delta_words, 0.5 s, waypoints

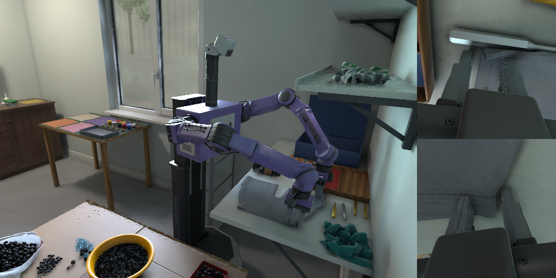R 351 632 841, -6 100 4, 86 7 -50, 36. L 533 632 1046, -4 100 -6, -50 -7 -86, 36. Base. Camera 651, 1 33 94, 100 -2 0

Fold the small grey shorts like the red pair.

R down 8 tipaway 0 L down 9 tipaway 0 B500500500
